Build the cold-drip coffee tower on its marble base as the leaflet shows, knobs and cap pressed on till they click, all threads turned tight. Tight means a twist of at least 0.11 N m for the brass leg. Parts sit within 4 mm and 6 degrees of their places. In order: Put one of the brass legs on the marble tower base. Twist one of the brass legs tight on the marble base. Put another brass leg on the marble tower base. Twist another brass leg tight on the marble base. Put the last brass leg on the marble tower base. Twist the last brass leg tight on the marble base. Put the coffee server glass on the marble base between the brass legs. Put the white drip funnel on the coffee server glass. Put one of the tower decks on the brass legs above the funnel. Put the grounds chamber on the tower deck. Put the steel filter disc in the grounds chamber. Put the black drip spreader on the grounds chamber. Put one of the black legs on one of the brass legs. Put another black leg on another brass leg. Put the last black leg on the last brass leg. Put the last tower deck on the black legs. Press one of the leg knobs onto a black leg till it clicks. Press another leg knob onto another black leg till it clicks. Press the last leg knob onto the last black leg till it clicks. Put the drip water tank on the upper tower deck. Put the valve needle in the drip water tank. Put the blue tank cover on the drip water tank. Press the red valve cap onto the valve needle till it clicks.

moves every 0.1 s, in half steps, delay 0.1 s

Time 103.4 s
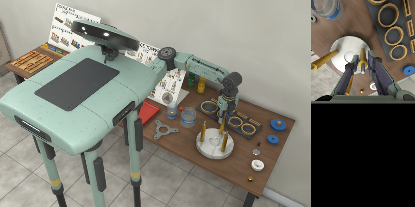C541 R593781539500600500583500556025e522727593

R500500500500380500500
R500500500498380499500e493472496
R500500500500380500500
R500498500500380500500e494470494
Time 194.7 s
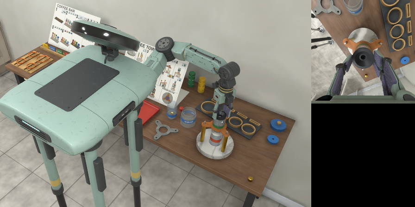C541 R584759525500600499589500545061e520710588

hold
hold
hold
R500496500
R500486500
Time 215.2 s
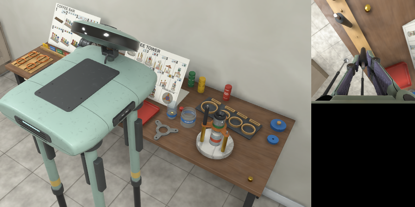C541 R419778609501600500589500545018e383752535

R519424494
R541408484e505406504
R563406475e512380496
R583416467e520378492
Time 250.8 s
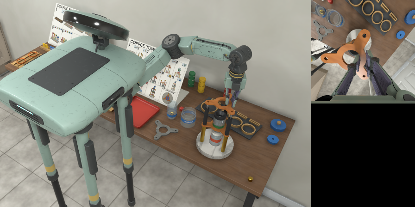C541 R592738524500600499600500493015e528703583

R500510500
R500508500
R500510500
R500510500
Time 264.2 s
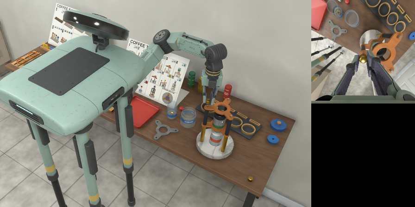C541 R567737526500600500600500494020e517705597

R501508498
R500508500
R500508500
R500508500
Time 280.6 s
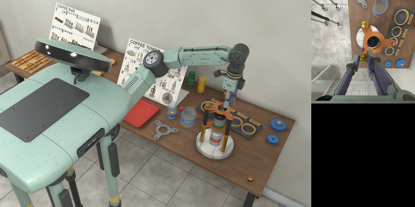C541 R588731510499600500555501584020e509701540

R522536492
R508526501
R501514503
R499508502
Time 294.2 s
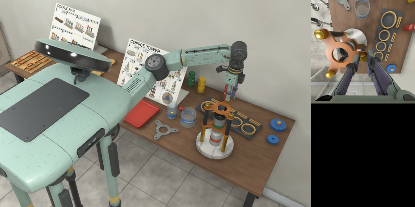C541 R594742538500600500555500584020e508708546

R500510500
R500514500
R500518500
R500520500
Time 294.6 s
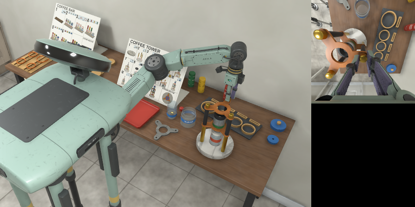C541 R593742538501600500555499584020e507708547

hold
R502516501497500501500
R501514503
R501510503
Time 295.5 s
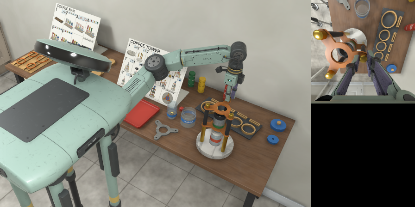C541 R593743538501600500555500584020e507709547

hold
hold
R500500500
hold
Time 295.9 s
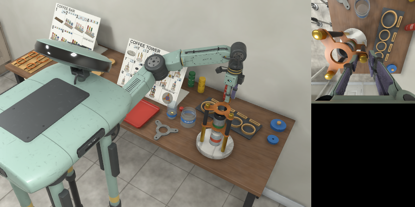C541 R593743538501600500555500584032e507709547

hold
R500492500
R500480500
R497472501e502482488
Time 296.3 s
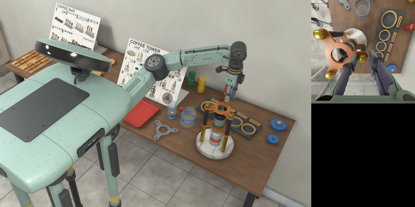C541 R593741539501600499555500584032e508708547

R492470504
R479480512
R460498525
R439516538500500500540
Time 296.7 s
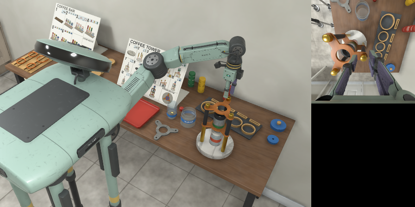C541 R589737541501600500555500584032e503706549

R423532548499500502540e418504563
R416540550499500502540e410508561
R413544553499500502539e407514557
R412544555e407520551
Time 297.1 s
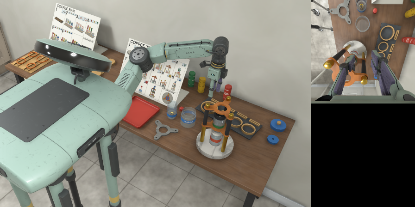C541 R571745552501600500555499584053e484708562

R415540552e412520542
R416544550e412522536
R418546550e412522530
R415550552e411526525
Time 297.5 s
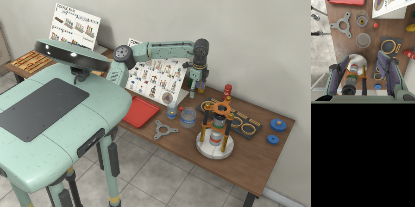C541 R553755563501600500555500584076e464712570

R420552549
R423560546
R429568542e426538513
R444568534e441534507
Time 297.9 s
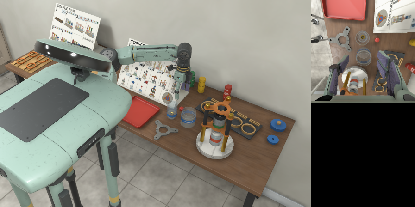C541 R538766572501600500555500584076e451718574

R463562523e460530506
R479550512e475526504
R492534506e491516503
R497522501
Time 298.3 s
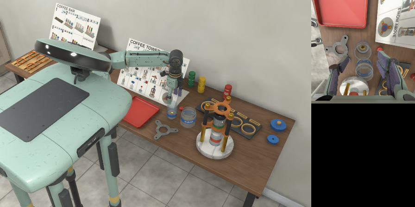C541 R531778576500600499555500583076e441725575

R500512500
R500506500
hold
hold
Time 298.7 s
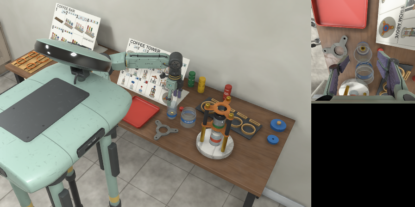C541 R531781576500600500555500583076e441727575

hold
R498510499
R498524499
R498538499
R498546499
R500536500e493514502
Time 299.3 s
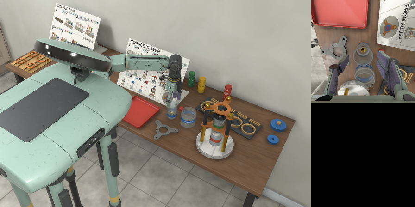C541 R530787576500600500555500584076e440731576

R500522500501500498475e496508501
R500512500e500502500
R500508500
hold
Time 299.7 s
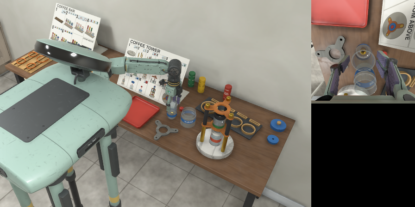C541 R530791576501600500555500584065e440731576

hold
hold
R500486500
R500472500
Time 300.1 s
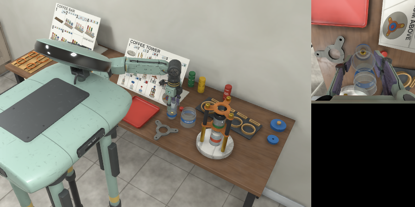C541 R530791576501600500555500583057e439732576

R500462500
R500464500
R499478502
hold
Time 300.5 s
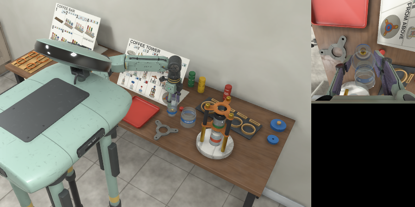C541 R530784576501600500555500584056e439729576

hold
R501490498
R500476494
R499456478e502474494
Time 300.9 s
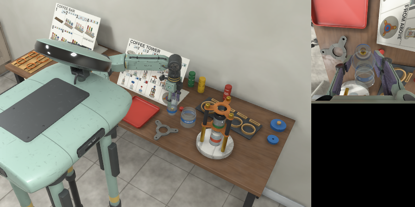C541 R530782576501600500555500584056e440728576

R499444460e503466492
R501438441e505462491
R501440427e510462491
R500446420e514462490
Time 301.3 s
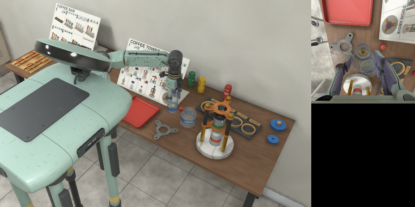C541 R530770566501600500555499584056e441720574

R500448418e518464489
R500450418e518466489
R501456422e520470490
R501464435e518472489
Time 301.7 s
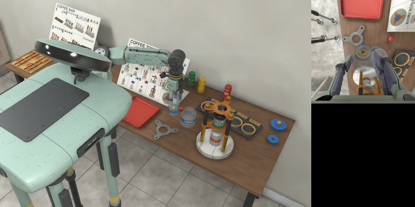C541 R530761551501600501555499583056e443714572

R500472449e516476491
R498480468
R500488481
R501494490
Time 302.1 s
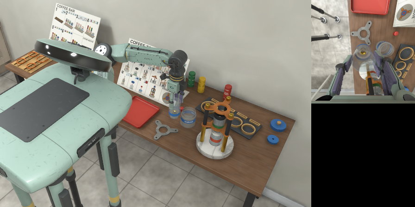C541 R530754539501600500555499584056e446709570

hold
hold
hold
B503499500
B511494500
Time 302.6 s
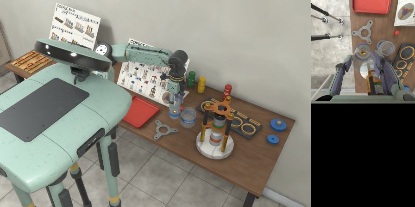C541 R530754538501600500555500583056e447708570

B522486500
R504502501499500502500 B533479500
B543473501
B549470501
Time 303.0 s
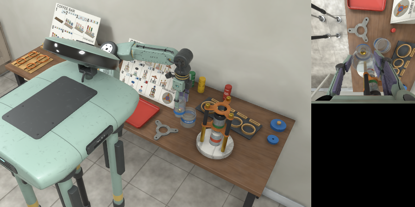C541 R542754543501600500555500584056e461708576

R499500502 B553468501
B553467500
B551468500
B548470500
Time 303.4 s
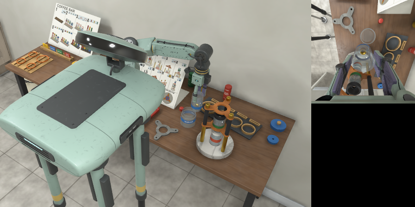C541 R565754555500600500555500584056e485708588

B541474501
B531481501
B520488500
B509494500
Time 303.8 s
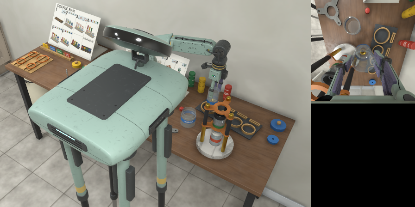C541 R582754563500600500555500584056e498708594

hold
hold
hold
hold
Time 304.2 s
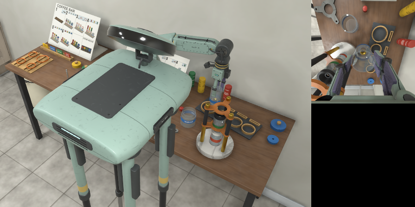C541 R584754563500600500555500584056e500708595

hold
hold
R500488500
R500472500
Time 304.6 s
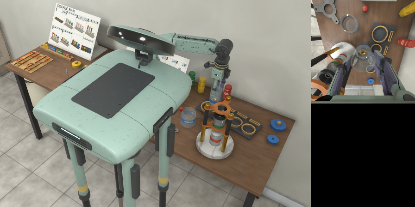C541 R584754563500600500555500584056e500708595

R501446498
R499424497e506466483
R499410491e508458477
R501402485e513456475
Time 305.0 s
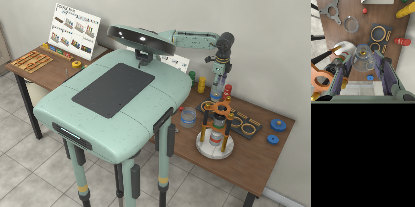C541 R584741563500600500555500584056e502702592

R500402475e529468482
R499408464e538480487
R501426452
R501446439
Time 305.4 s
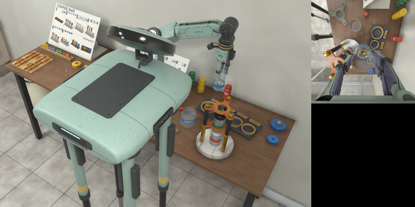C541 R584720557501600500555500584056e508695587

R500474426e541490491
R501494416e547502497
R501510410e558510498
R501516410e555506493
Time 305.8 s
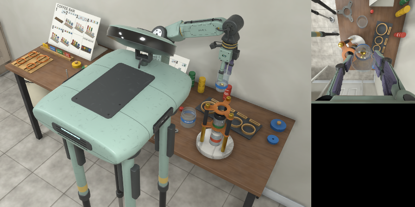C541 R584715543501600500555500584056e515694586

R501522422e556514498
R499524441e547516499
R500522468
R499518485
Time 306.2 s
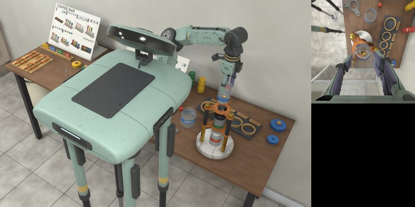C541 R584720525500600500555500584056e527696585

R499512496
R501508498
hold
hold
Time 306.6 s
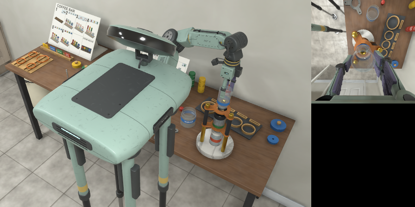C541 R584723524500600500555500584056e527697585

hold
R500500500
hold
R498500499
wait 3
R500502500
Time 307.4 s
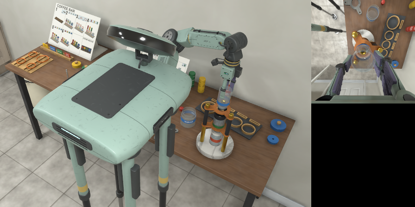C541 R584723524500600500555500584056e527697585

R500504500
R500506500
R500510500
R500510500
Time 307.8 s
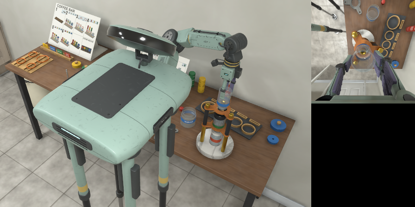C541 R584724524500600500555500584056e527697586

R500510500
R500510500
R500510500
R500510500
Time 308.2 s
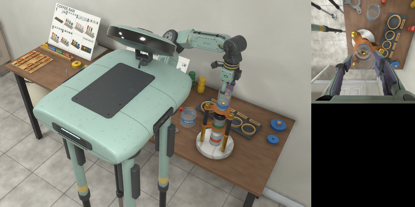C541 R584727524500600500555500584056e527699586

R500510500
R500510500
R500510500
R500510500
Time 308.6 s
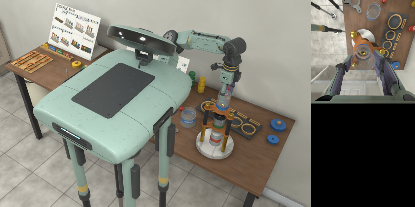C541 R584729524500600500555500584056e527700587

R500510500
R500510500
R500508500
R500504500
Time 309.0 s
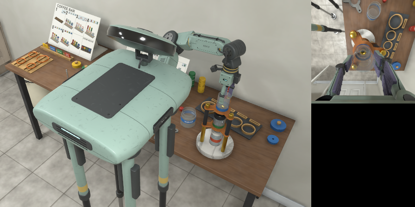C541 R584732524500600500555500584056e527701588

R500502500
hold
hold
R500500500
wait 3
R500500500500500500511
hold
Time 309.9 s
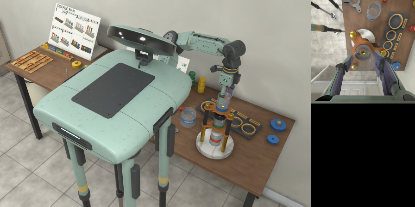C541 R584732524500600500555500584057e527701588

hold
hold
R500496500
R500482500
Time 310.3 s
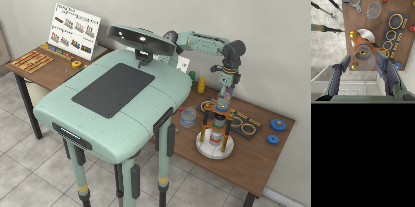C541 R584731524500600500555500584068e527701588

R497464501
R495444503
R489434513
R477438532500494500500
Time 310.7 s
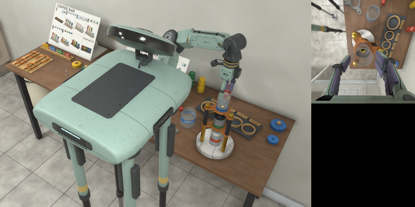C541 R583722525501600500555500584068e527699586

R458456557498488499460e442500514
R437474587499482497460e398510527
R423492605499478496460e365516524
R413506614497474495500e345524515
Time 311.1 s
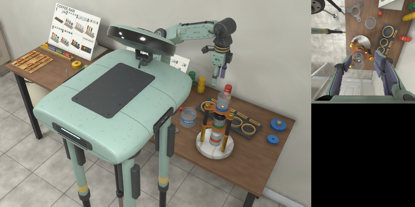C541 R570714542503600499544500590053e507699590

R413516614497472497500e345530503
R412522618499470496500e348534489
R414524619499468496500e360538478
R414524617499466496500e366528459
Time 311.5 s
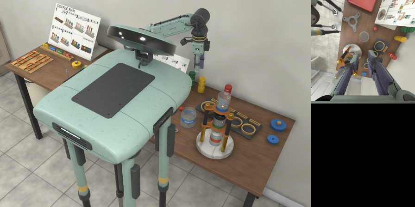C541 R552718567508600498523501597026e474707589

R415526615500466494500e365504430
R415526615502464494500e381494420
R412524618502462494500e404502428
R411526620503462492500e430522451
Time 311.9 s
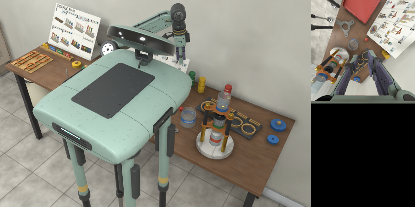C541 R535723589513599499500501600026e454708578

R409528615503462492500e439514448
R400528610503460492500e444512445
R394526597504460493500e452520454
R386528588506458494500e456532462
